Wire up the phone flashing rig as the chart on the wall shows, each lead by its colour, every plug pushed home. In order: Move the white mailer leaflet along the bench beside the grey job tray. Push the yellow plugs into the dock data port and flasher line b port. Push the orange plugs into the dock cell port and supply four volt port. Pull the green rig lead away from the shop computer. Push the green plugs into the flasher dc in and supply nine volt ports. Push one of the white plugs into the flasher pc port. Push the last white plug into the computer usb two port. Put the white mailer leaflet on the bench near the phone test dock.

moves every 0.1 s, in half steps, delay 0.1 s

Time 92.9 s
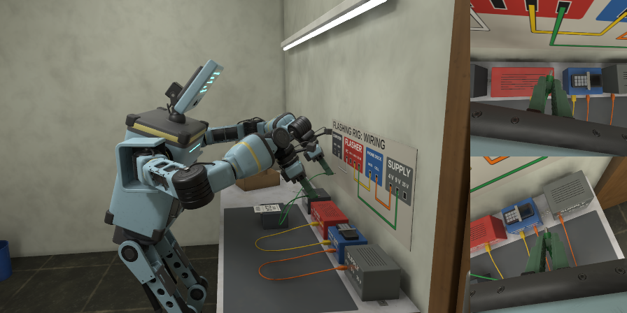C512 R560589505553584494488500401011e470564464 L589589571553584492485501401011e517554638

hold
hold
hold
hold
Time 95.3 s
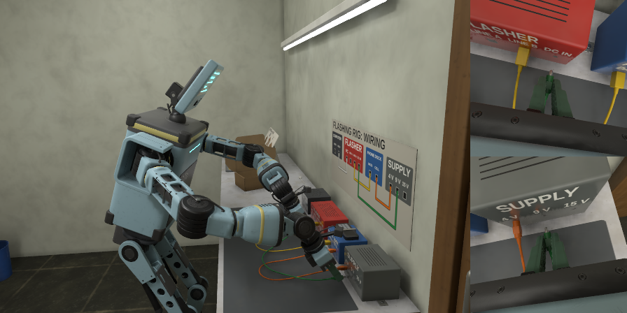C512 R574648481554584502505499400011e469586467 L569647567553584504508500400011e514584635

R518498502 L524498500
R520500502 L522500500
R518498500 L518500502
R518500500 L516500502
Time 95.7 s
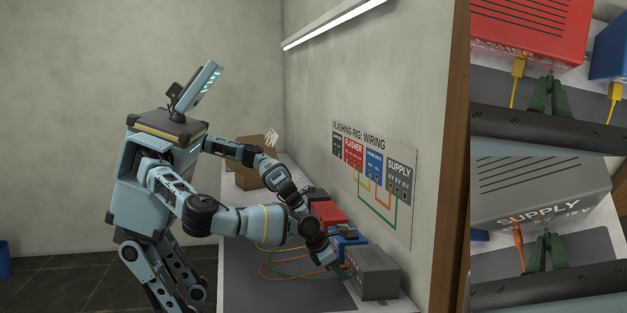C512 R578648481554584501503500400011e473587470 L575647567554584505509500400011e514584632

R518500500 L518500500
R520502500 L522500502
R522502500 L524500502
R524502500 L524500502
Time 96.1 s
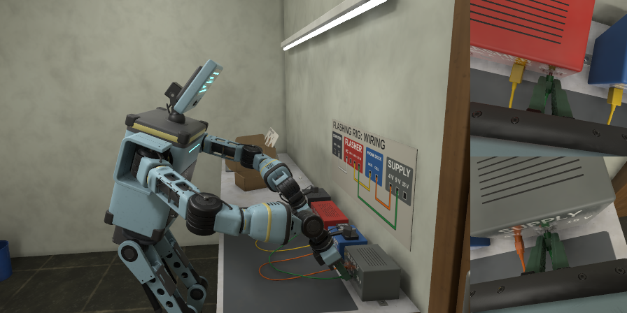C512 R580648481553585501503500400011e476587473 L576647567553585505509500400011e513584630

L524500502
L518500502
R508502500 L510500500
R504502500 L504500500
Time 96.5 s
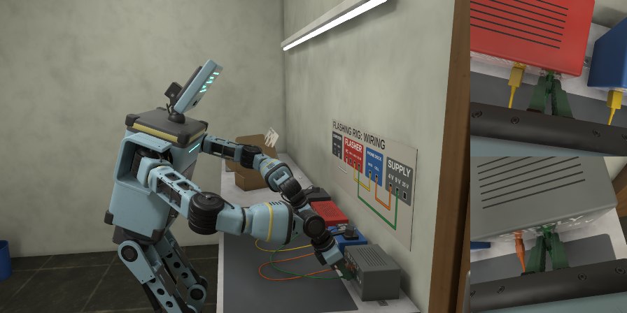C512 R581648481554584501503500400011e476587473 L577647567553585505509500400011e513584630

R500502500 L502500500
R500502500 L500500500
R500502500
hold
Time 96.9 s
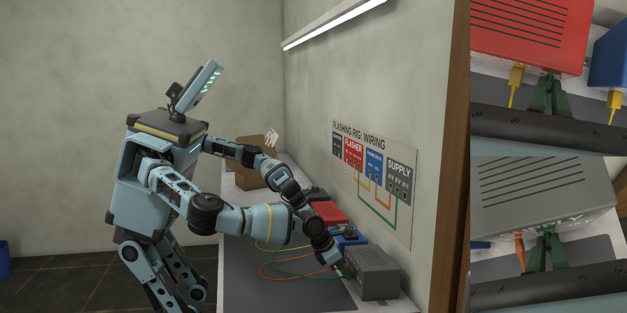C512 R581648481554584501503500400011e475587472 L577647567554584505509500400011e513584631

hold
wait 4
R498504500500500502512 L498498500500500500512
hold
R500500500500500500500
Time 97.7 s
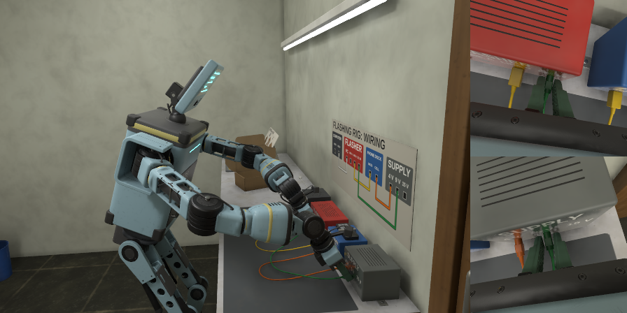C512 R580649481554584501502500400023e475587473 L577647567554584505509500400023e513584631

L500500500
R500496500 L500498500
R488476498 L490476500
R476446498 L476446500
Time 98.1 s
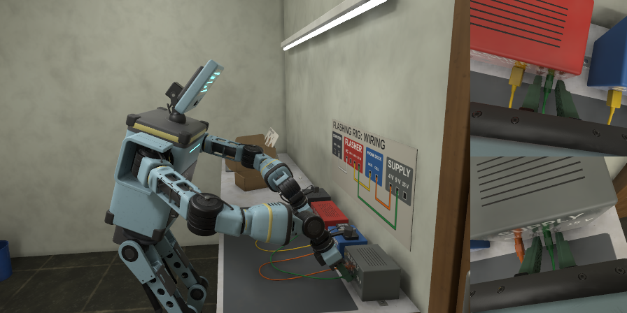C512 R580647481554584501503500400023e474586471 L576645567554584505509500400023e514583632

R466430496 L466428508
R464434498 L464426522500498500505
R476456498 L469432552500490502500
R492482500 L473440580500482502507e517460578
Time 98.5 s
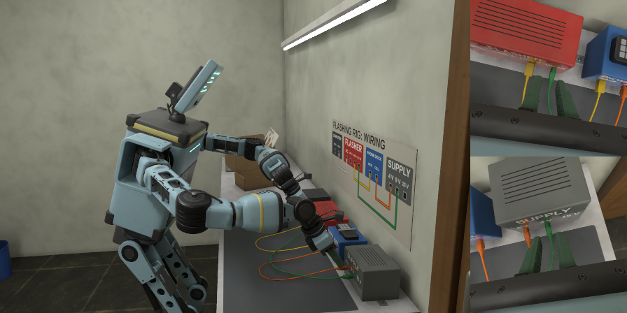C512 R573634480555584501502499400023e469582465 L570631570554584505510500400028e517577639

L477450600500478502500
L479460606500480502500
L483470610500480502500
L485478614502478502500
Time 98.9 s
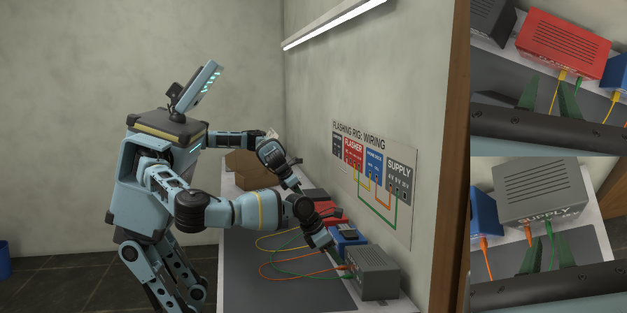C512 R573633480554584501502500400023e468581464 L565621591552584512524499403031e519570657

L487488616502476502500
L487494616500476500503
L489498618500478500500e477492590
Re502492500 L489498618500478502500
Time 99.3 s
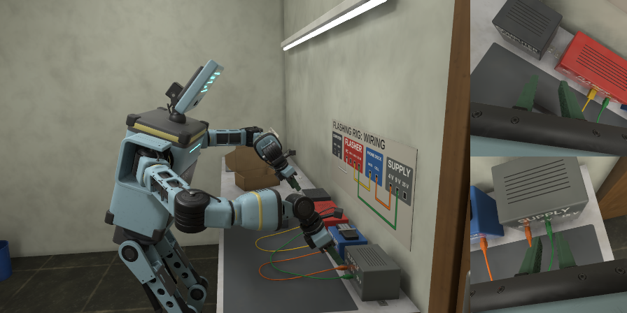C512 R573633480554584501502500400023e468581464 L562618619549584521541499409034e516568681

L489498616502478502500
L487498614502478502500
L487500614500478502500
L489496614500480500503
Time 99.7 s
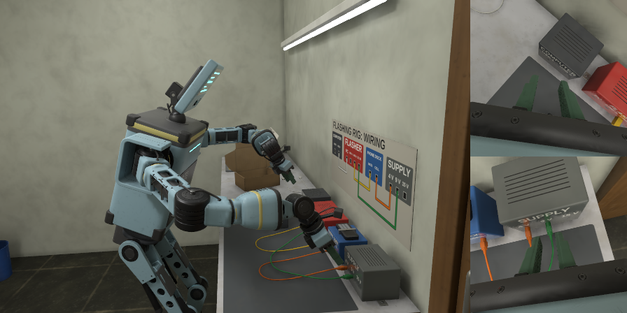C512 R573633480554584501502500400023e468580464 L559618644544585529555499417034e508568700

L489498614500480500500
L487498614500478502500e447492569
L487498614500478502500e445490563
L489496614502480500500e441494559
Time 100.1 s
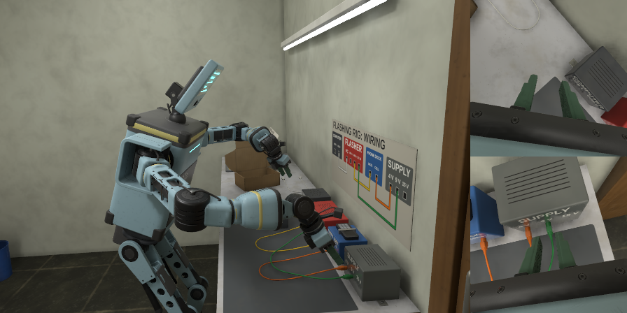C512 R573634480554584501502500400023e468580464 L557618668539585535568499426037e496567715

L489496614502480500500e439494555
L487498614500478500503
L487498608500480500500
R500498500 L489496598500482500500
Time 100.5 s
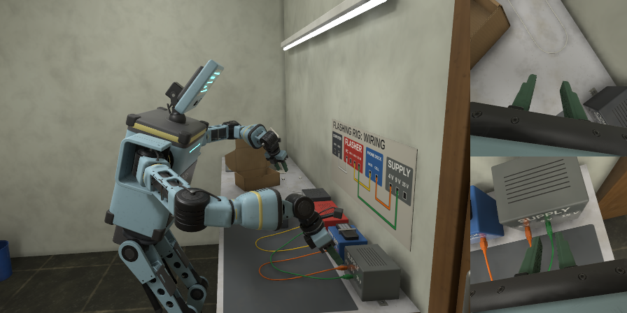C512 R573633480554584501502500400023e468580464 L554617693533585540578499437040e483566726

L493498564502488500500
L498498524
hold
hold
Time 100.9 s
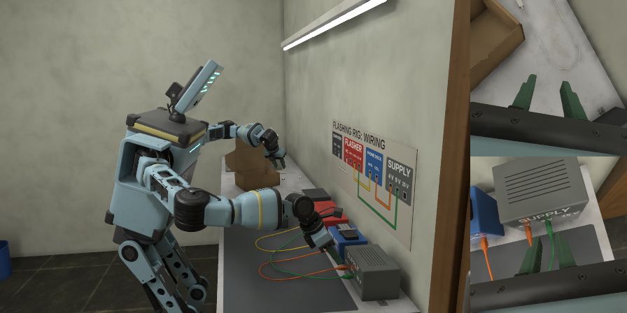C512 R573633480554584501502500400023e468580464 L553617701531585543581500442040e479566728

L500500500
hold
hold
R502498500
hold
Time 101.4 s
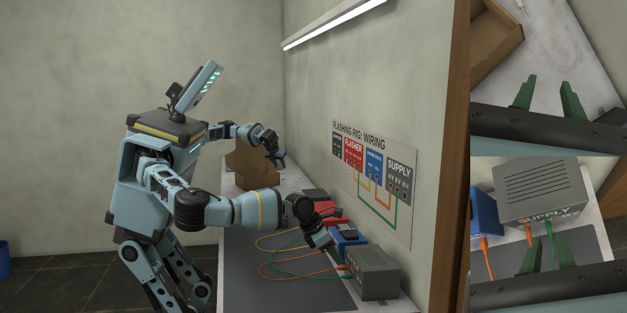C512 R573633480554584501502500400023e468580464 L553617701531585543581500441040e479566728

hold
hold
B500501497
B500504487
B500508470
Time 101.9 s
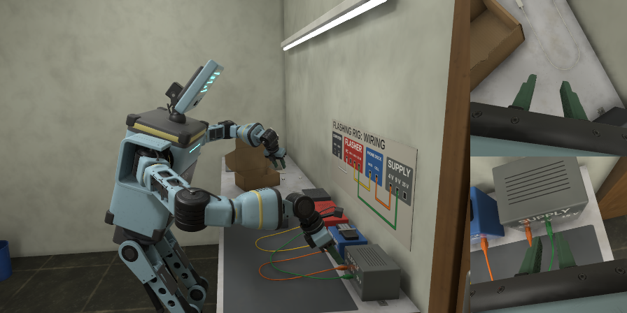C512 R573633480554584501502500400023e468580464 L554617701531585543581500441040e479566728

B500512453
B500515441
B500517436
R500500502 B500517436
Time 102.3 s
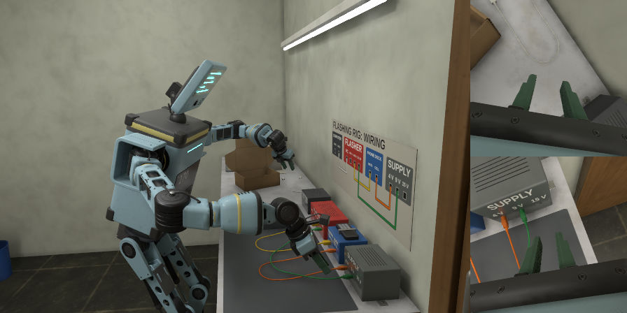C512 R555633463554584493487500401023e445580464 L569617684537585537571500430040e503566722

B499515442
B499512452
B500508468
B500503485
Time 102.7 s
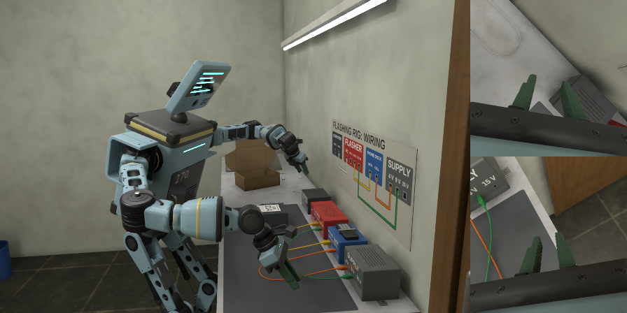C512 R534633450552584485472500404023e429580466 L581617667542585531560500420040e518566715

hold
L499500498
hold
hold
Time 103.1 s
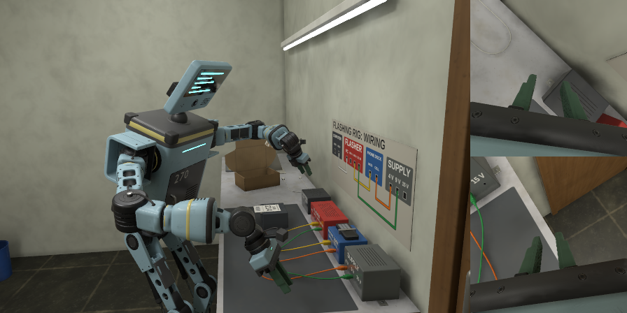C512 R530633448552584484470500405023e425580467 L583616663543585530558500418040e521566713

R500500500
hold
hold
R500500500 L497504533500496500500
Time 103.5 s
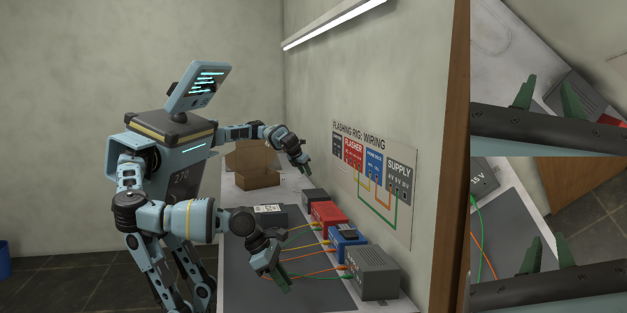C512 R530633448552584483470500405023e425580467 L583617663543585530558500418040e521566713

L493508570500490500500
L490512593500486500500
L491512599500486500500
L490512603500486500500
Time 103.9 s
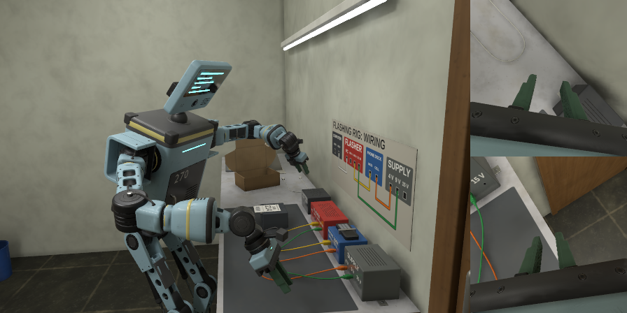C512 R530633448552584483470500405023e425580467 L581619680540585534565500424040e512566722

L490512603500486500500
L490512603500486500500
L490512603500486500500
L490514603501486502500
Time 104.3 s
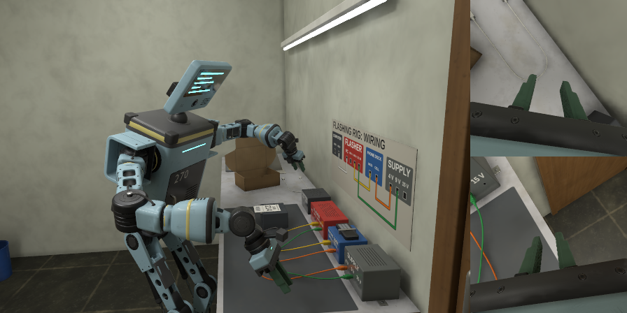C512 R530633448552584483470500405023e425580467 L579622703537585538572499431040e500565731

L492514603501484502500
L494514602500484500500
L498516603500486500500
L506522600500486500500
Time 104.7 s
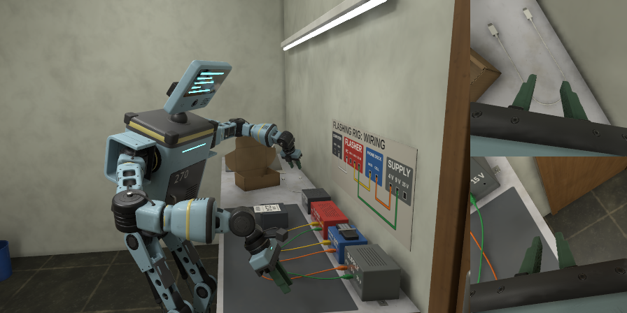C512 R530633448552584483470500405023e425580467 L578625725531585541580500440040e493563735

L513528597500484500500
L521534594500484500500
L527536592500486500500
L531538589500486500500
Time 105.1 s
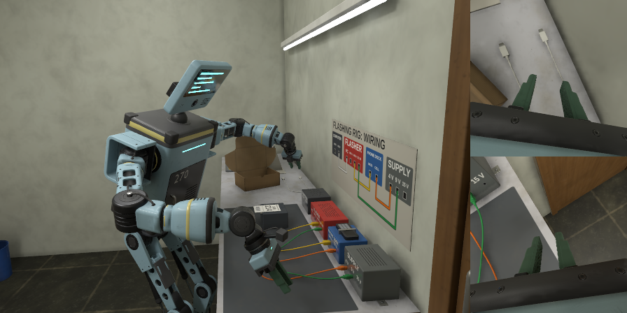C512 R530633448552584483470500405023e425580467 L582632746526586544586500449040e495564734

L535540585500486500500
L533538575500486500500
L528530562502488499500
L517516534
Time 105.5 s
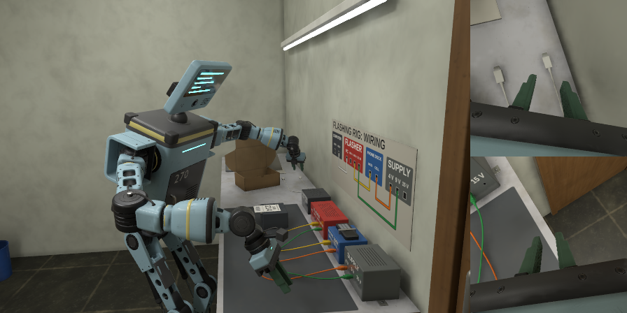C512 R530633448552584483470500405023e425580467 L589640762521586547591500458040e505569728

L506506511
hold
hold
hold
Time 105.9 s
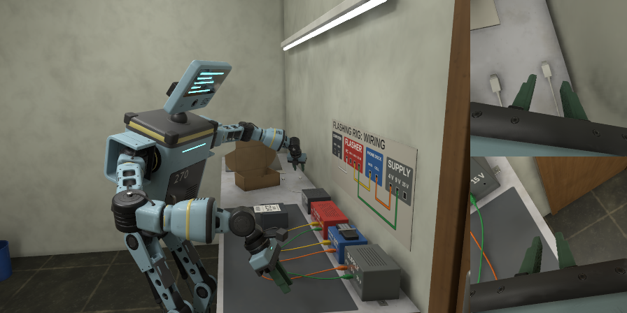C512 R530633448552584483470500405023e425580467 L590640764521586547591500459040e506569727

hold
hold
L499502498
hold
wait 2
